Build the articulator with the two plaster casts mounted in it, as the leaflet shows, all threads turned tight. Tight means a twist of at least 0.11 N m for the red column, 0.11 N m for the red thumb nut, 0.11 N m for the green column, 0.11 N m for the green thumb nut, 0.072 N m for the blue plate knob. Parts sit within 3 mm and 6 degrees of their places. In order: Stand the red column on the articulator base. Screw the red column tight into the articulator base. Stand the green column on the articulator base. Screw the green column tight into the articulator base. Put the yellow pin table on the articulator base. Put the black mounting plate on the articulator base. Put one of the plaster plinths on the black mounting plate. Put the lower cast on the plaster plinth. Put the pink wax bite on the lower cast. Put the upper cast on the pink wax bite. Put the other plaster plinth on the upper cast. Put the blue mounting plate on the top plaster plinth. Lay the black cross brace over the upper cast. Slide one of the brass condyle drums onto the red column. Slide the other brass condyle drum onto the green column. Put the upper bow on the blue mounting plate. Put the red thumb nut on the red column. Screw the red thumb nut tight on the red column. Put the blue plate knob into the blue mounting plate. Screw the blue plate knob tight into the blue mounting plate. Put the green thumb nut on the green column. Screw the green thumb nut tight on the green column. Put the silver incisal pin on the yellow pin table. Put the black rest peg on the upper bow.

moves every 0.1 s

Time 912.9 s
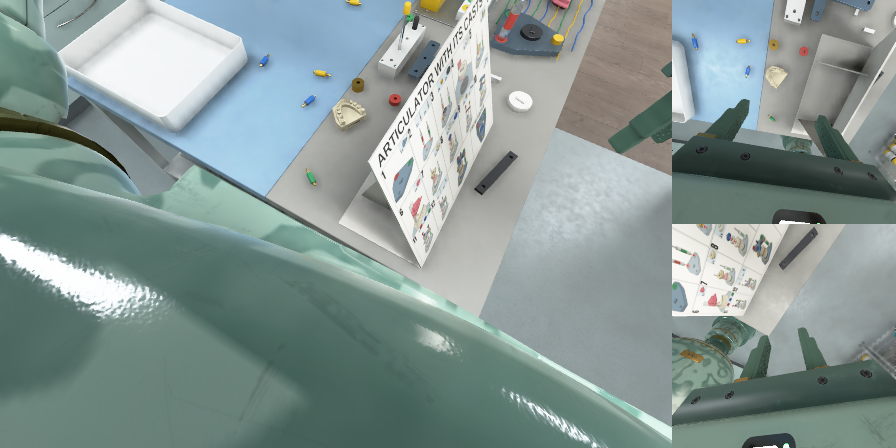C569 R585566300500600500596500527040e621507237 L516564375500600500585500447092e452507341 E530569

L498517500500503500500
L495532501500506500500
L494545501500508500500
L494551501500511500500
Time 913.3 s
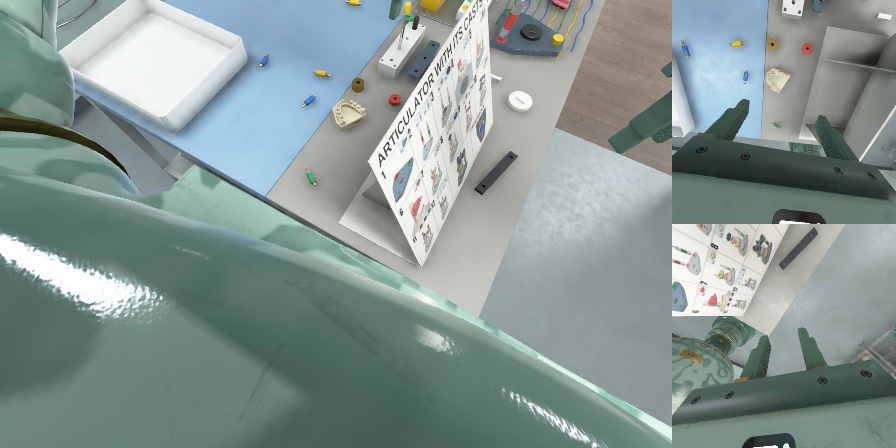C569 R585566300500600500596500527040e621507237 L514580375500600500579500438092e450514343 E530569

L493553501500513500500
L493554501501513500500
L493553501501513500500
L493553501500513499500e500528502
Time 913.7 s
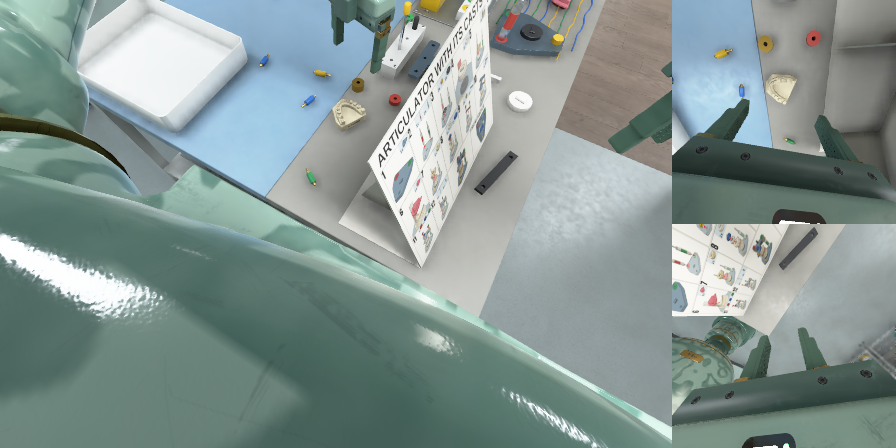C569 R585566300500600500596500527040e621507237 L511604376500600500564500423092e449528345 E530569

L493552501500512499500
L495547501501510500500
L496540500501507500500
L498528499500504500500
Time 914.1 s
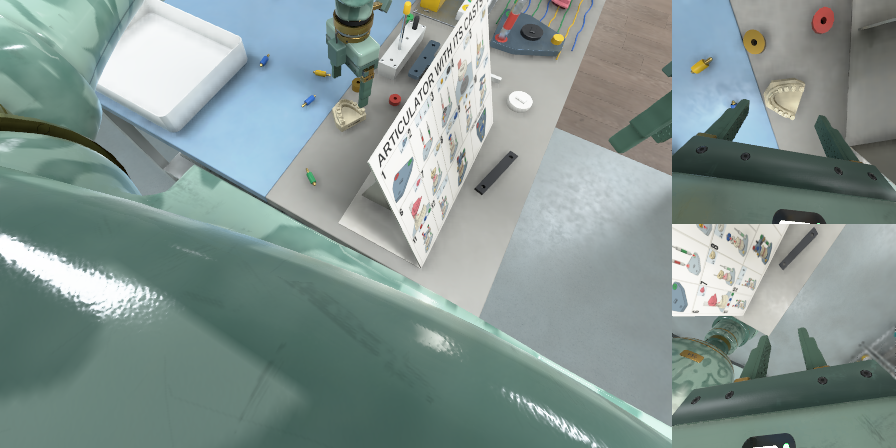C569 R585566300500600500596500527040e621507237 L509624376500600500553500415092e450540345 E530569

L500516499
L500507500
hold
hold
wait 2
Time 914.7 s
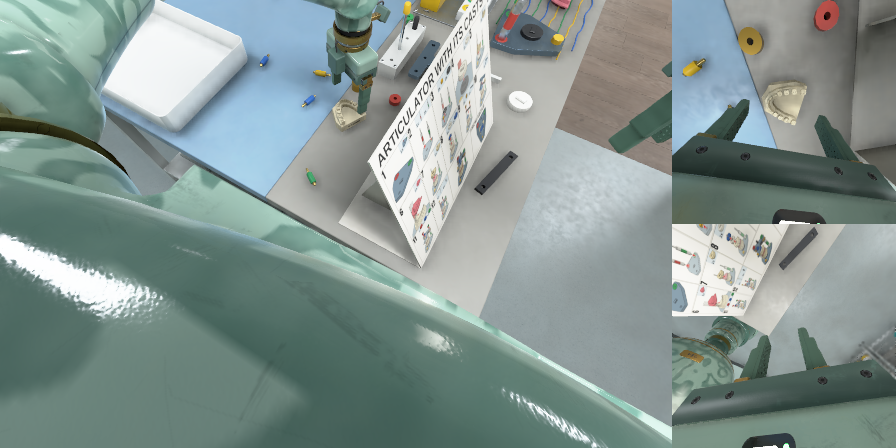C569 R585566300500600500596500527040e621507237 L509627376500600500553500415092e451543345 E530569

L498505500
L496511500
L497517500
L498521500501500500500
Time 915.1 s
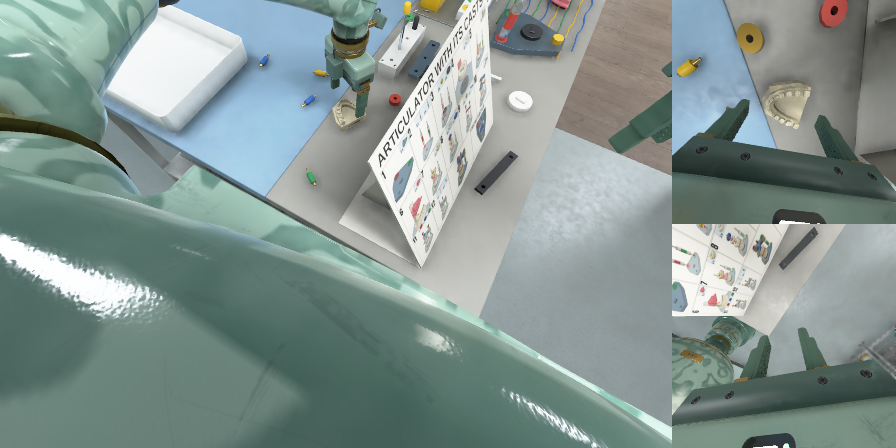C569 R585566300500600500596500527040e621507237 L508631377500600499553500415092e452546344 E530569

L499523500
L500521500
L500515499
L499510499
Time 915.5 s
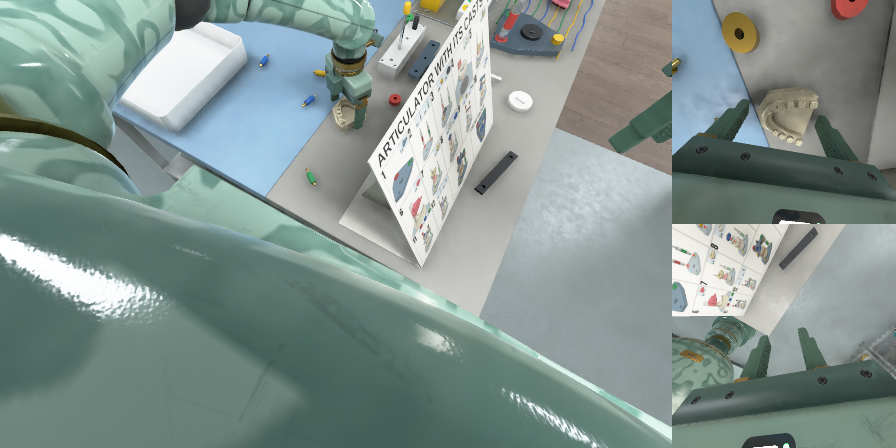C569 R585566300500600500596500527040e621507237 L507640377500600500553500415092e454551343 E530569

L500505500
hold
hold
L500499499500500500471
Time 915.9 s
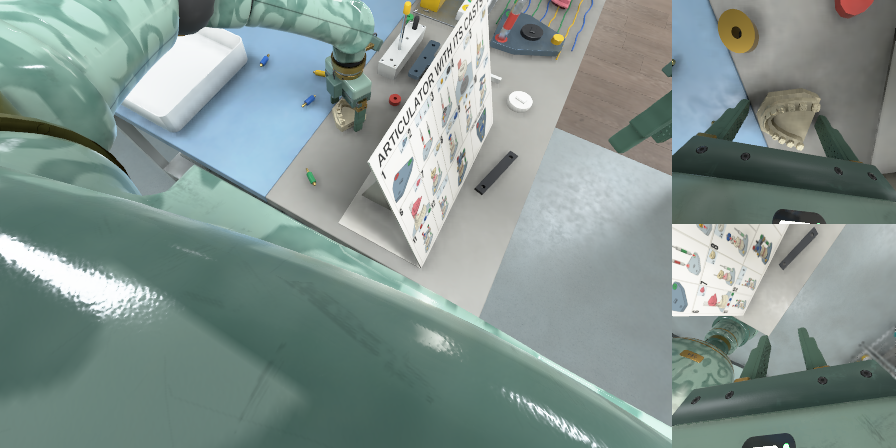C569 R585566300500600500596500527040e621507237 L508642377500600500553500415092e454552343 E530569

hold
hold
hold
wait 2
R500494499 L500491500500500500490
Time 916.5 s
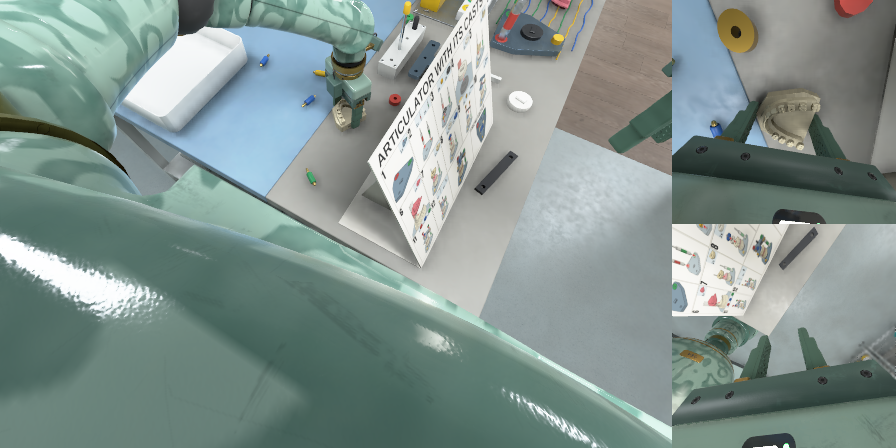C569 R585566300500600500596500527040e621507237 L508642377500600500553500415070e454552343 E530569

R500489499 L500481500
R499491499 L500466500e490477504
L499454499e488470505
L499452499e488471504
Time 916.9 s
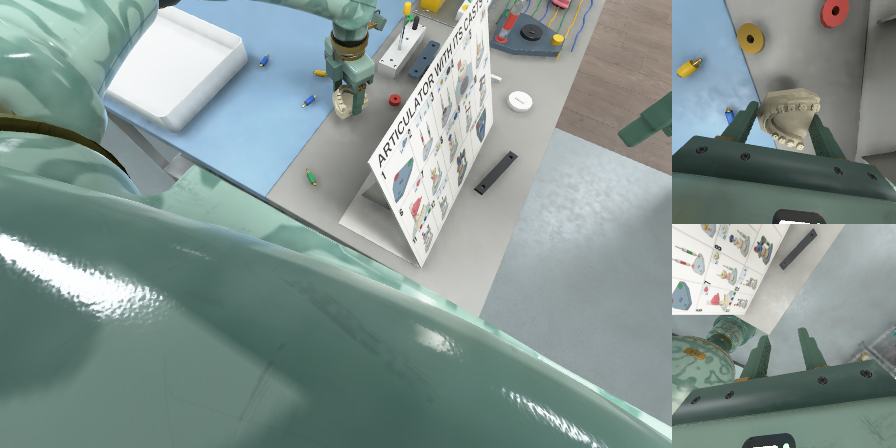C569 R585563300500600500596500527040e621506237 L508628377500600501553501415070e450543344 E530569

L500458499e490476502
L500469500
R500499500 L500480500
L500490500
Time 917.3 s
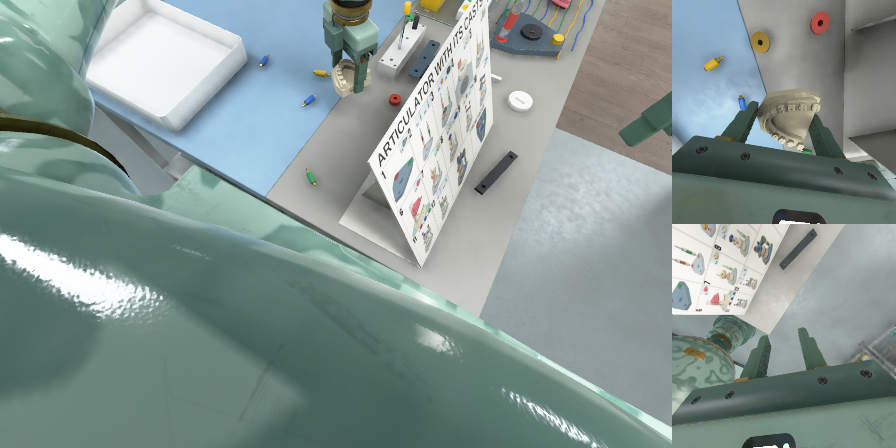C569 R585563300500600500596500527040e620505237 L507614377500600500553500415070e447535345 E530569

L500497499
hold
hold
E498498
E481483
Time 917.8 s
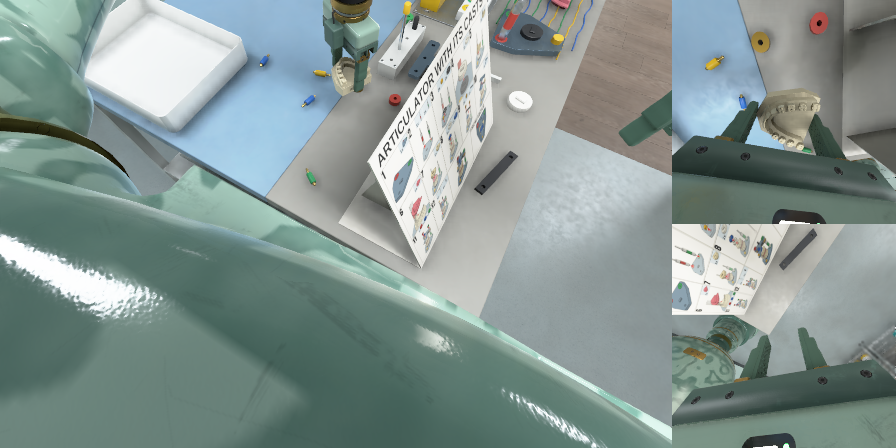C569 R585563300500600500596500527040e620505237 L507614376500600500553500415070e447535345 E530569

E452457
E422430
E404414
E406416
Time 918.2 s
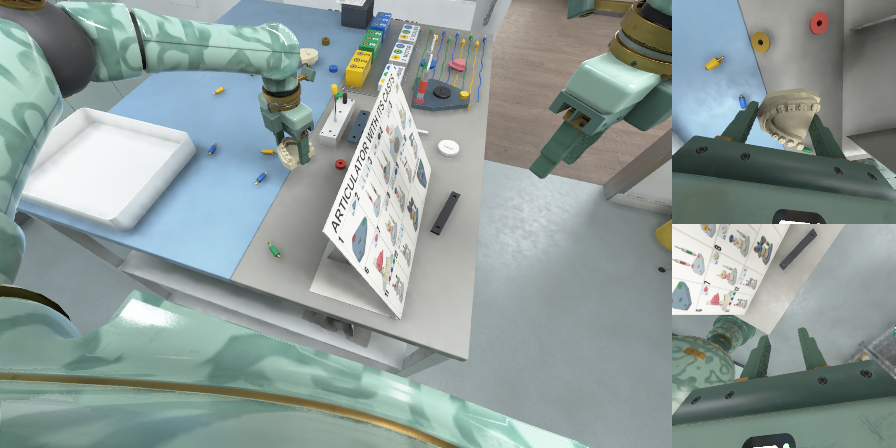C555 R564567316500600500585500552040e616510265 L469618369500600500574500433070e419539322 E514555

E429437
hold
hold
hold
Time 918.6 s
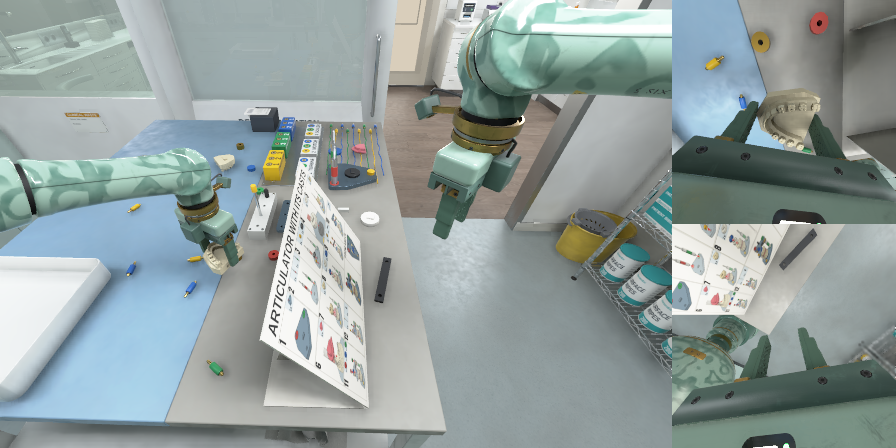C543 R542571326500600500570500571040e604514289 L437622354500600500588500453070e400544297 E500542

hold
hold
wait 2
B499502500
B497506500
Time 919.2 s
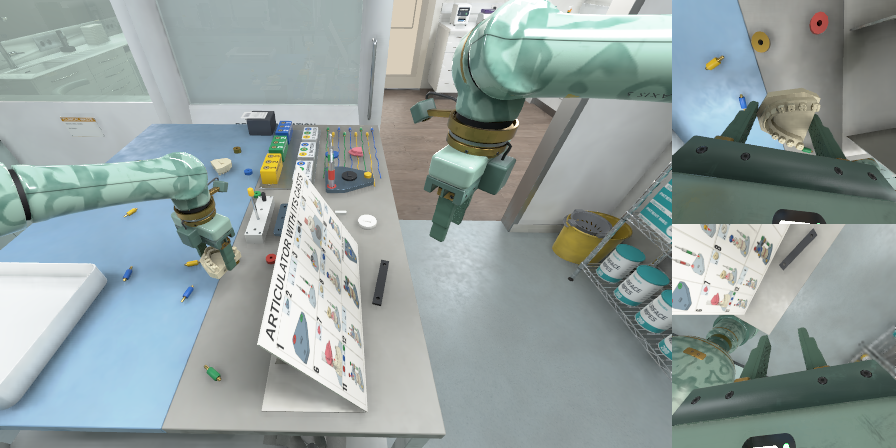C542 R541571326500600500570500571040e603514289 L436622354500600500588500453070e399544296 E500542

B495513499
B492520498
B489526498
B487532498
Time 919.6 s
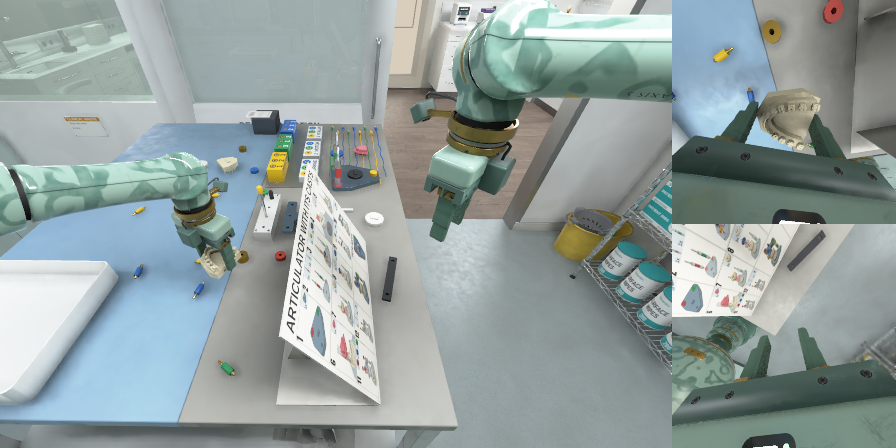C542 R541571326500600500570500571040e603514289 L436622354500600500588500453070e399544296 E500542

B485536498
B483540497
B483542497
B483542497
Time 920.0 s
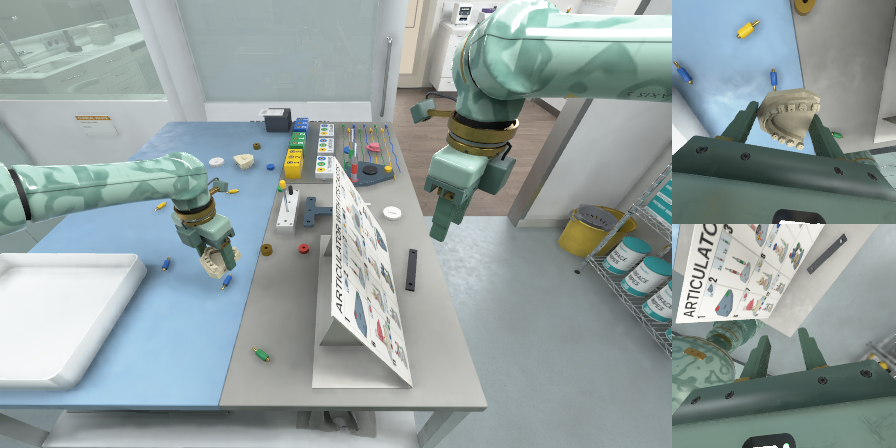C542 R541571326500600500570500571040e604514290 L436622354500600500588500453070e400544297 E500542

B482542498
B483541497
B484539497
R501500500 B485536498
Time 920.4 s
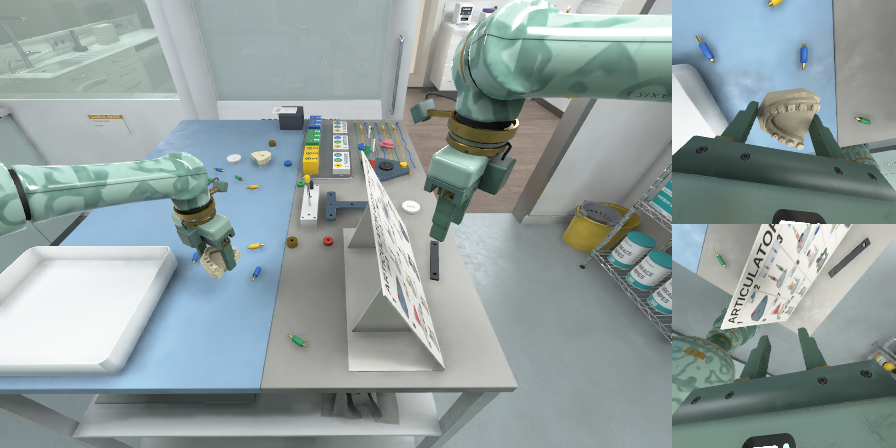C542 R541571326500600500570500571040e604514290 L436622354500600500588500453070e399544297 E500542

B487531498
B490525498
B492519499
B495513499
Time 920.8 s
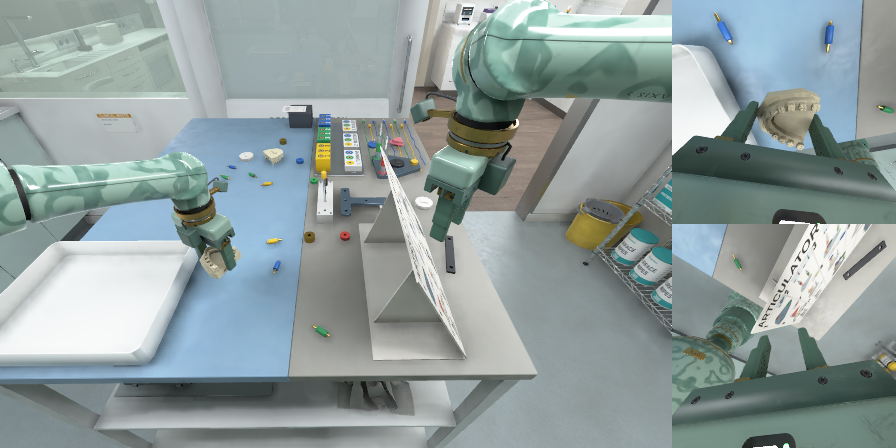C542 R542571326500600500570500571040e604514290 L436622354500600500588500453070e400544297 E500542

B498506500
B499502500
B499503500
B499508499
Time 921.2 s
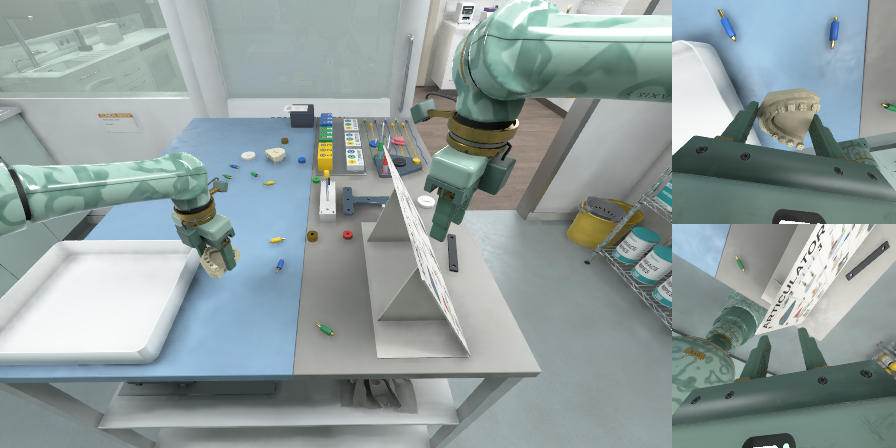C542 R541571326500600500570500571040e603514289 L436622354500600500588500453070e399544296 E500542

B499512499
B499515499
B499518499
B498522498
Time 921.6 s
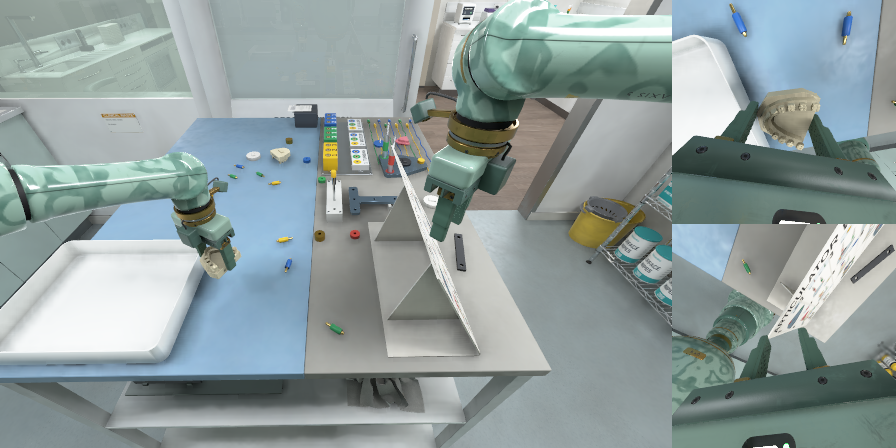C542 R541571326500600500570500571040e604514289 L436622354500600500588500453070e400544297 E500542

B497526498
B497529498
B497531498
B497534497
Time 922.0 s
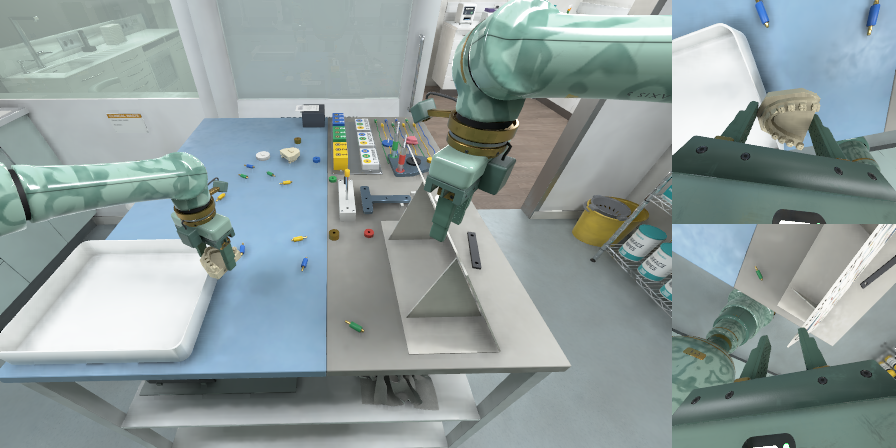C542 R541571326500600500570500571040e604514290 L436622354500600500588500453070e400544297 E500542

B497537497
B497540497
B496542497
B496544497
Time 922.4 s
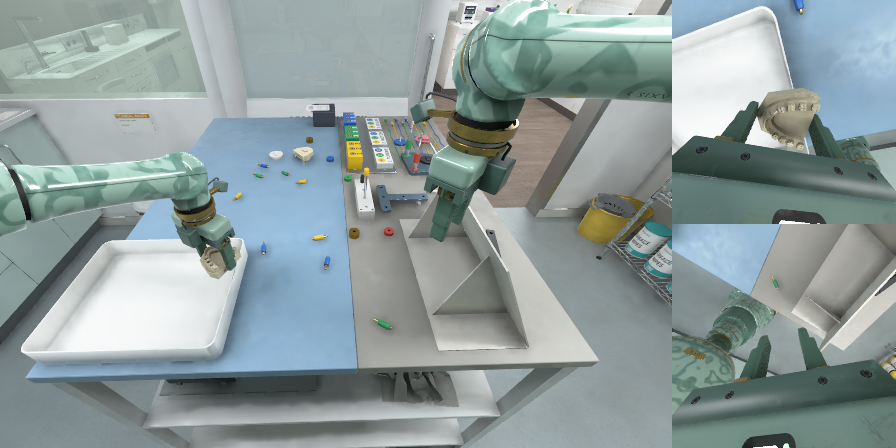C542 R541571326500600500570500571040e604514289 L436622354500600500588500453070e400544297 E500542

B496547497
B496549496
B495551496
B495551496
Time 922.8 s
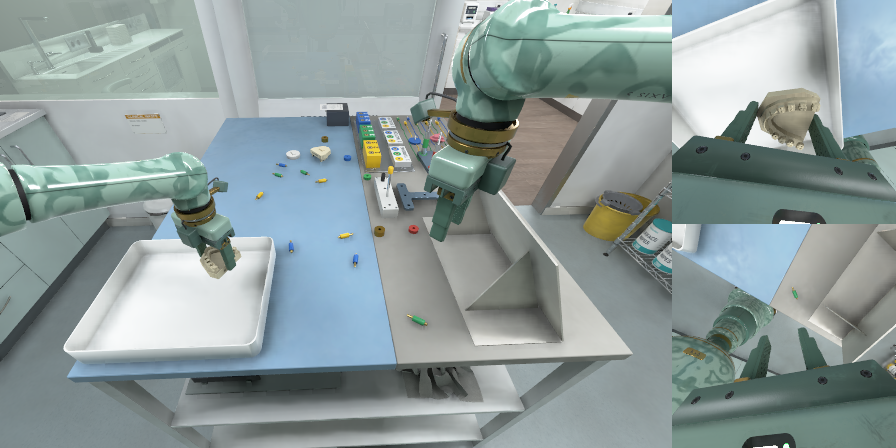C542 R541571326500600500570500571040e604514289 L436622354500600500588500453070e400544296 E500542

B495553496
B496554496
B496554496
B495556496
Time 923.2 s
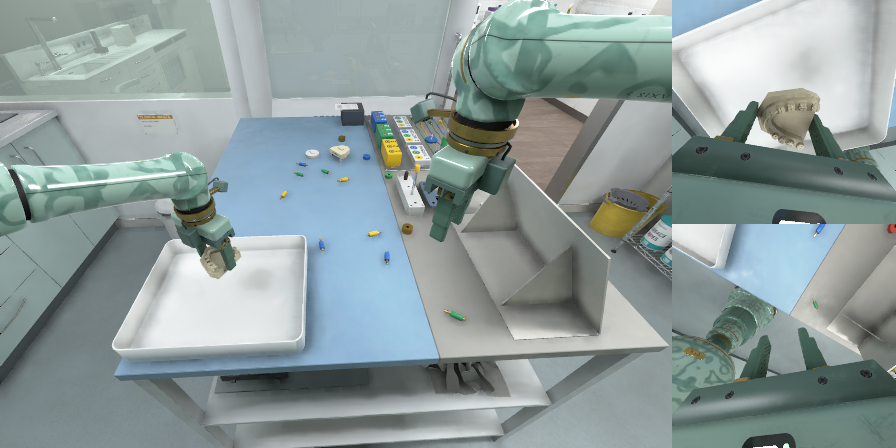C542 R541571326500600500570500571040e604514289 L436622354500600500588500453070e399544297 E500542

B495556496
B495556496
B495556496
B495557496
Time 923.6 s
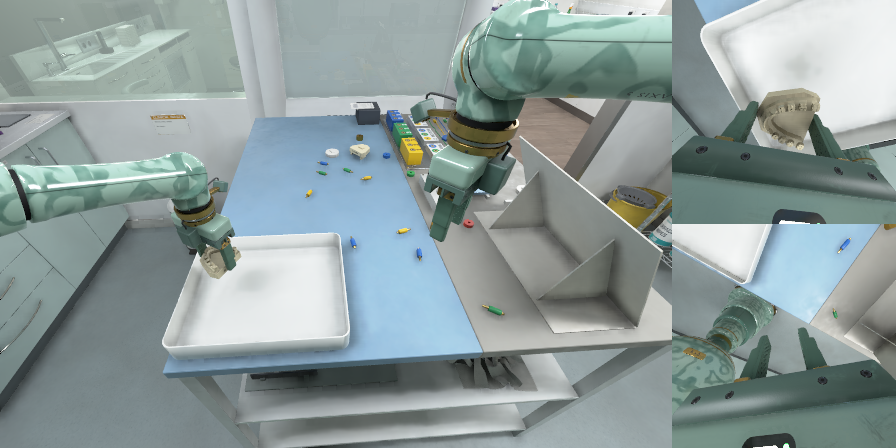C542 R541571326500600500570500571040e603514290 L436622354500600500588500453070e399544297 E500542

B495555496
B495555496
B495553496
B495552496
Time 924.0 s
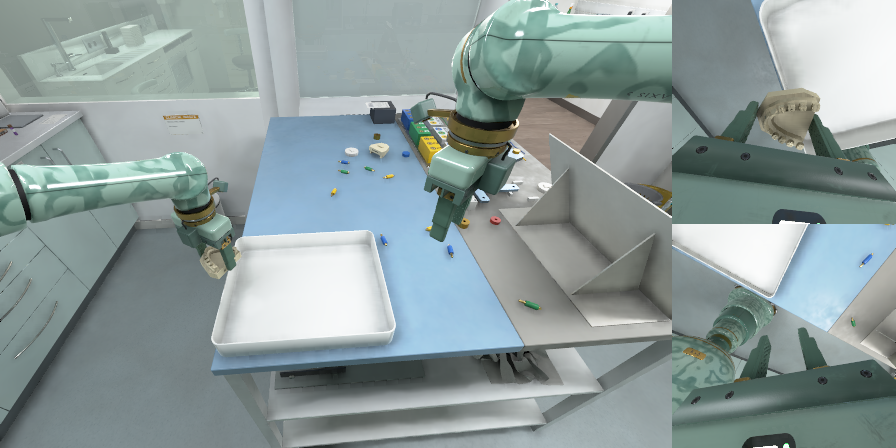C542 R541571326500600500570500571040e604514290 L436622354500600500588500453070e400544297 E500542

B495551496
B496549496
B496548496
B496546497
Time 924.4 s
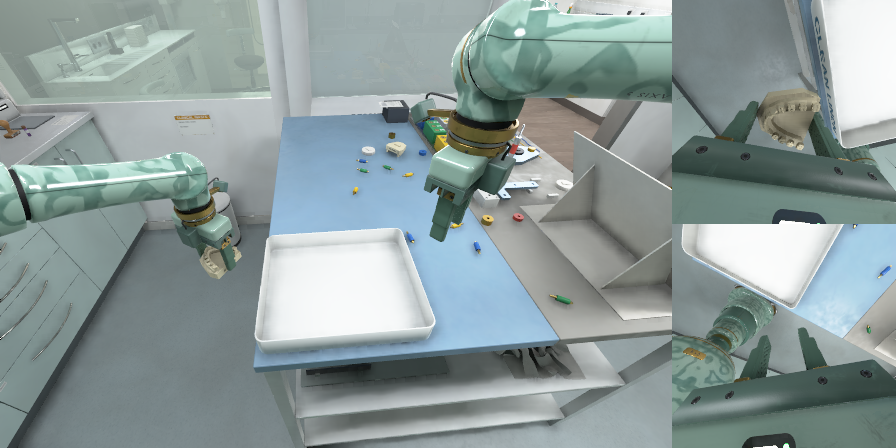C542 R541571326500600500570500571040e604514290 L436622354500600500588500453070e400544297 E500542

B496543497
B496541497
B497538497
B497535497
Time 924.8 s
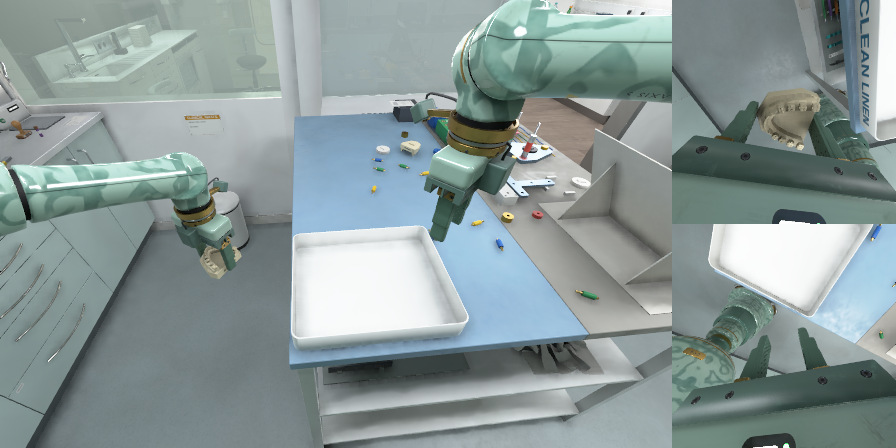C542 R541571326500600500570500571040e604514290 L436622354500600500588500453070e400544297 E500542

B497533498
B497530498
B498527498
B498523498
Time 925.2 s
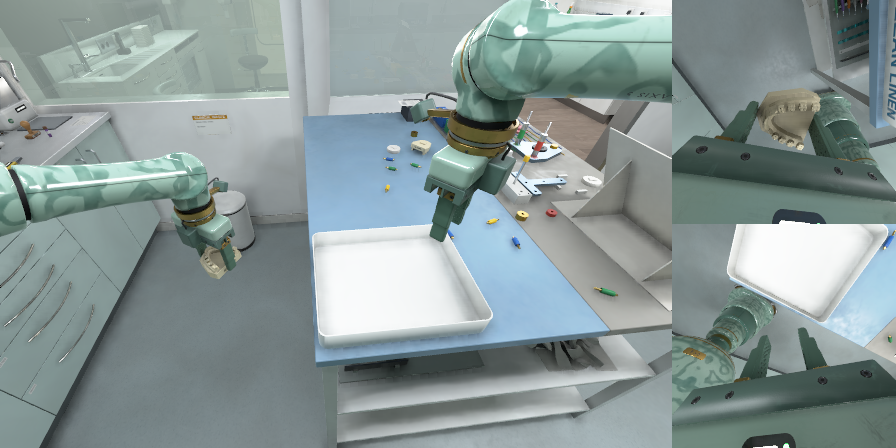C542 R542571326500600500570500571040e604514290 L436622354500600500588500453070e400544297 E500542

B498519499
B498516499
B499513499
B499510499
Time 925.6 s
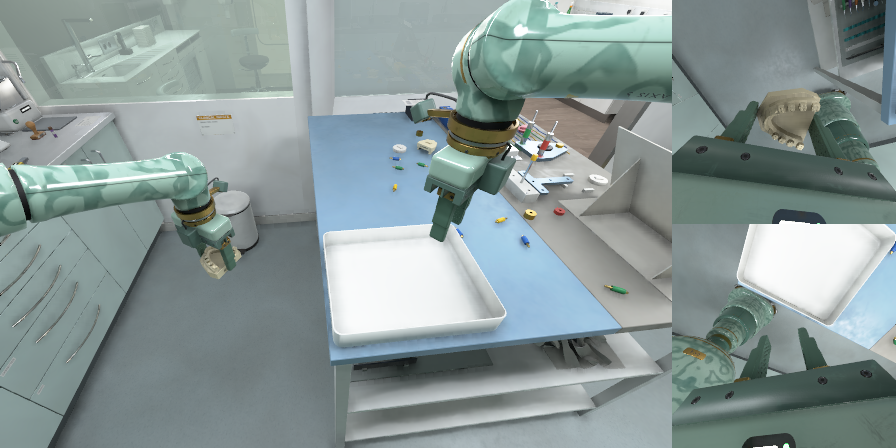C542 R541571326500600500570500571040e604514290 L436622354500600500588500453070e400544297 E500542

B499506500
hold
B502503499
B505507499
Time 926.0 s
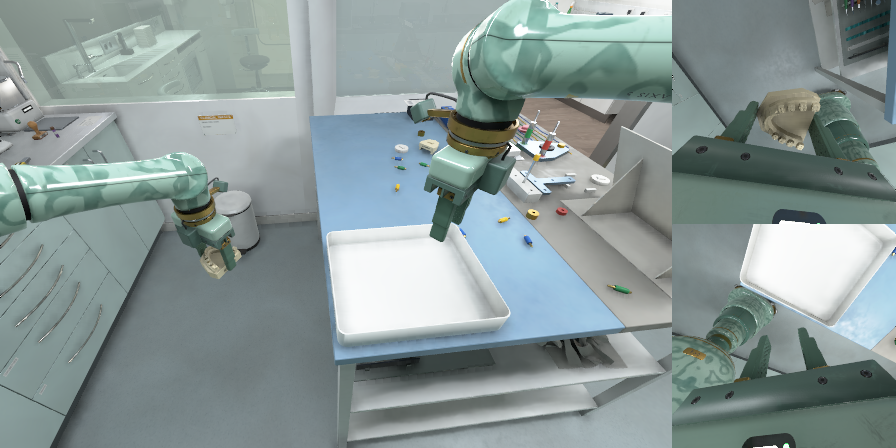C542 R541571326500600500570500571040e603514290 L436622354500600500588500453070e399544297 E500542

B507512499
B510516498
B513521497
B515526497
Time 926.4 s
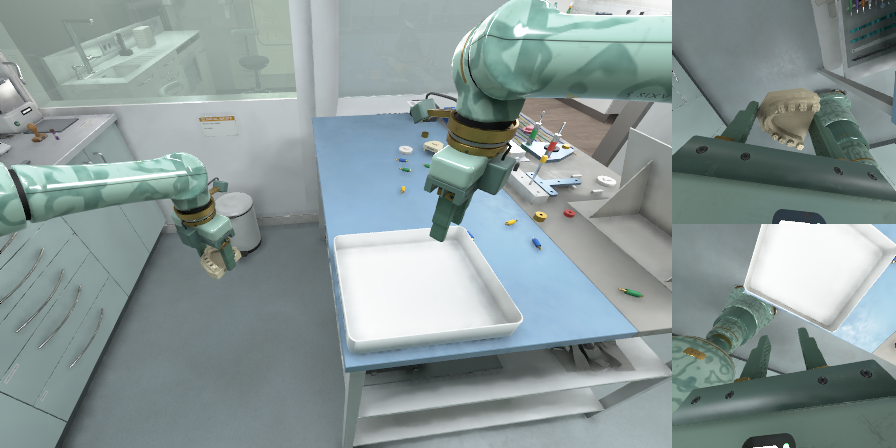C542 R541571326500600500570500571040e604514290 L436622354500600500588500453070e399544297 E500542

B517530496
B520533496
B522536496
B523538495
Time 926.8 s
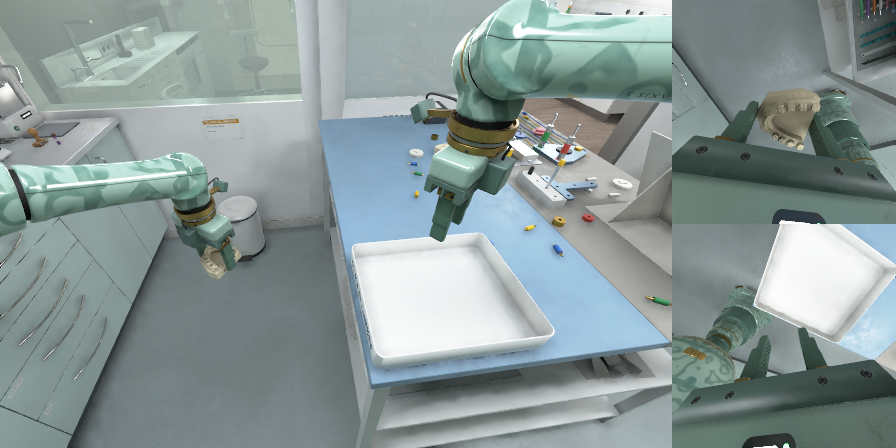C542 R541571326500600500570500571040e604514290 L436622354500600500588500453070e399544297 E500542

B524540495
B525542495
B526543495
B526543495
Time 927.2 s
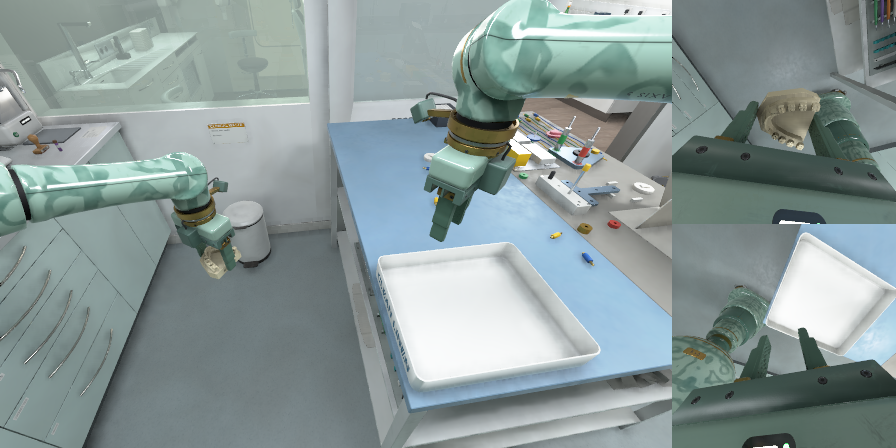C542 R541571326500600500570500571040e604514290 L436622354500600500588500453070e399544297 E500542

B526543495
B525542495
B524540495
B523539495
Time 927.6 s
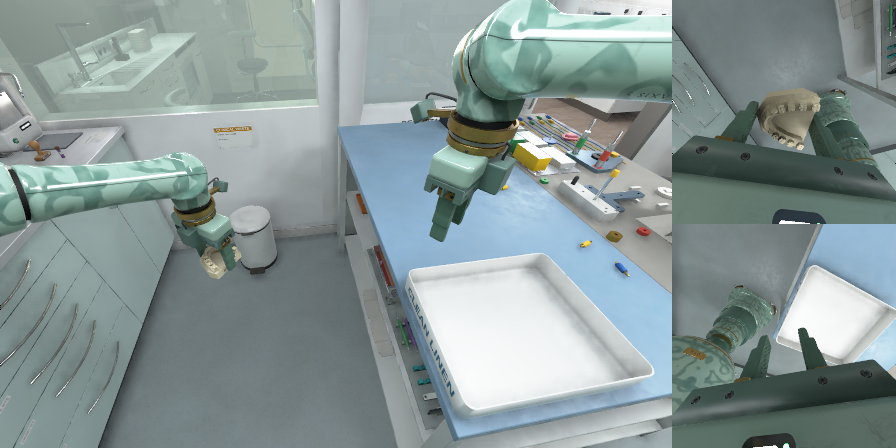C542 R541571326500600500570500571040e604514289 L436622354500600500588500453070e400544297 E500542

B522537495
B520533496
B518530497
B516526497
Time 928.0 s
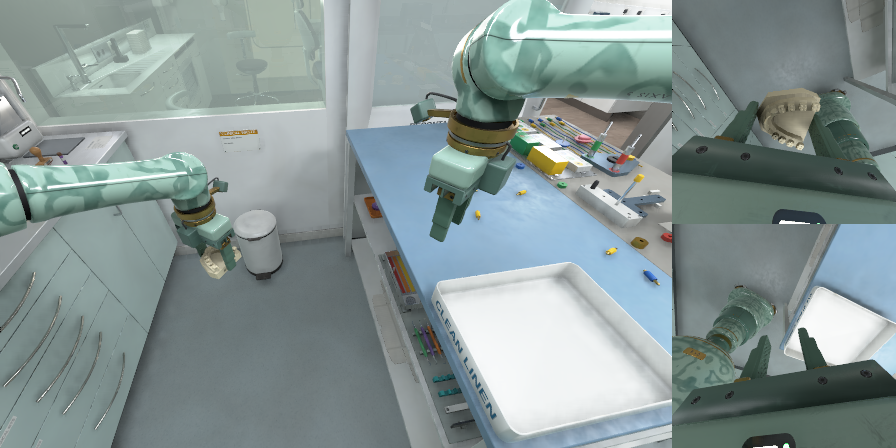C542 R541571326500600500570500571040e604514289 L436622354500600500588500453070e400544296 E500542

B513522497
B511518498
B508513498
B505508499
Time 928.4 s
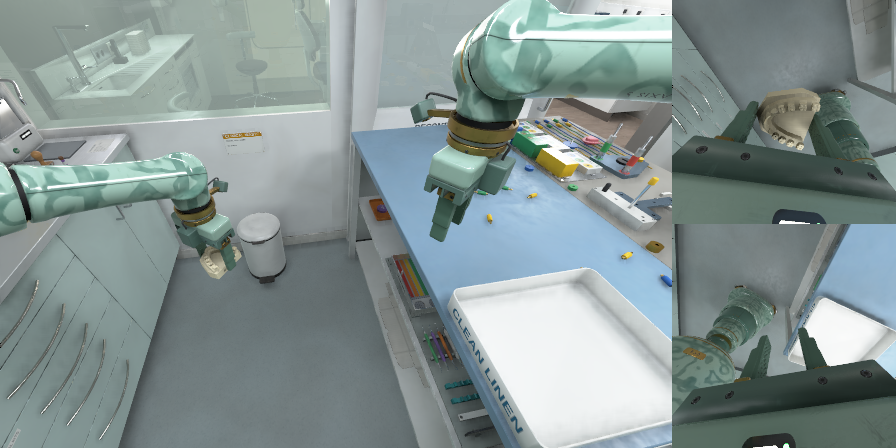C542 R542571326500600500570500571040e604514289 L436622354500600500588500453070e400544296 E500542

hold
B501501500
B503501499
B505501499
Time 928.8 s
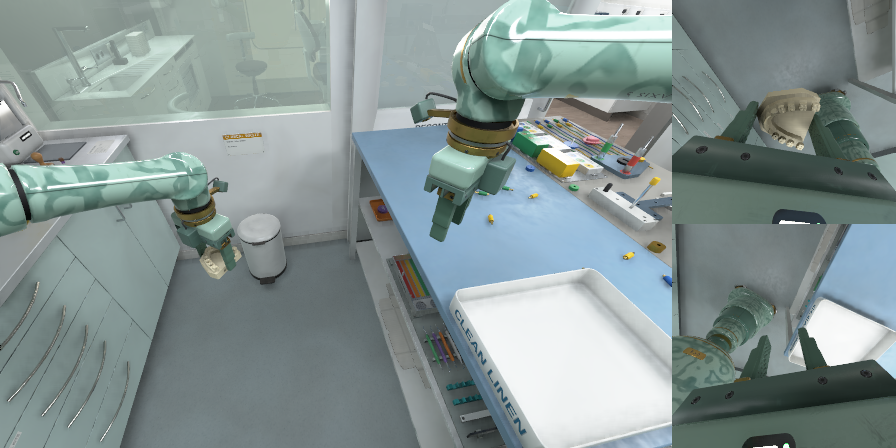C542 R541571326500600500570500571040e603514290 L436622354500600500588500453070e399544297 E500542

B507501500
B510501500
B512502499
B513502498
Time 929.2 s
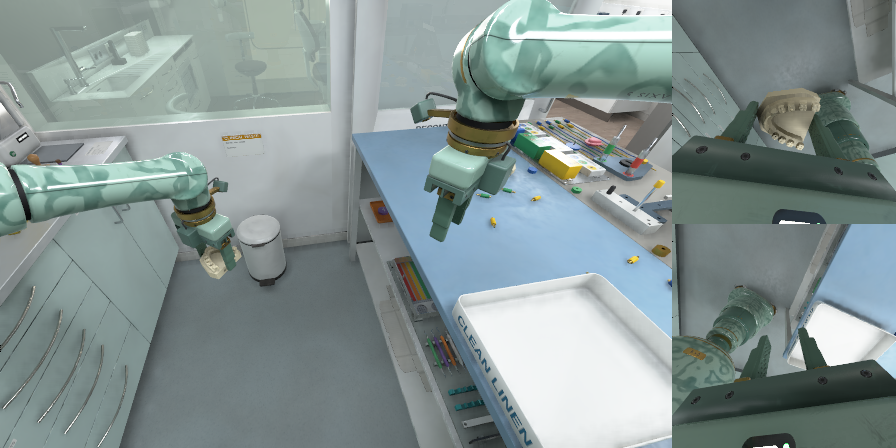C542 R541571326500600500570500571040e604514290 L436622354500600500588500453070e399544297 E500542

B515503498
B517503499
B519503499
B520503498
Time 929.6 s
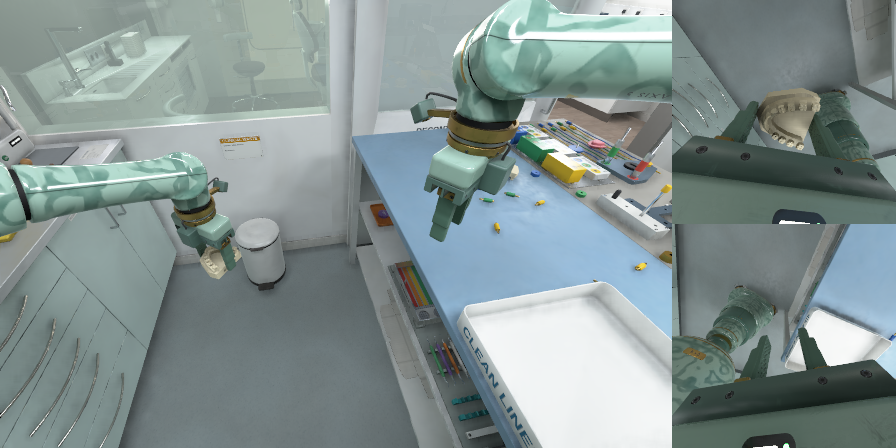C542 R541571326500600500570500571040e604514290 L436622354500600500588500453070e400544297 E500542

B522503498
B523504498
B524504498
B524504498
